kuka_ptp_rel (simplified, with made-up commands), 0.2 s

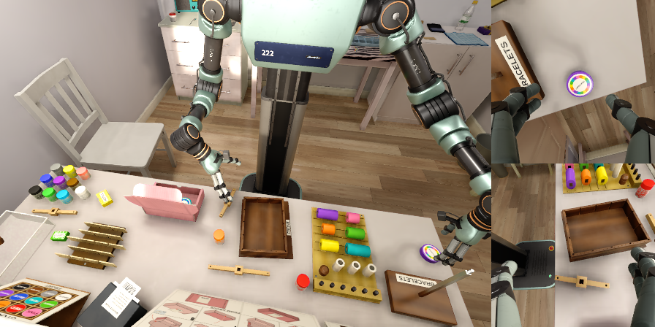R joints -12 12 111 52 -93 9, 351 -132 137, 0 64 -77, 100 -1 0, 126, tips 0 -85 139, 12 84 140, -12 84 141. L joints 11 43 69 42 -85 -37, 444 557 99, 0 0 -100, -92 38 0, 92, tips 0 55 146, 12 -54 147, -12 -54 147. Torso joints 805. Base. Camera 866 3 817, -66 -12 -74, -19 98 1

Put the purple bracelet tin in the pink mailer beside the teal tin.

R: PTP_REL {A1 0.13, A2 -0.09, A3 -0.13, A4 -0.09, A5 -0.08, A6 -0.02}
L: PTP_REL {A1 0.23, A2 -0.14, A3 -0.31, A4 -0.16, A5 0.00, A6 -0.16}
L: GRIP(92.1)
SET_base({forward 2.9, left 10.7, turn_left 1.05})
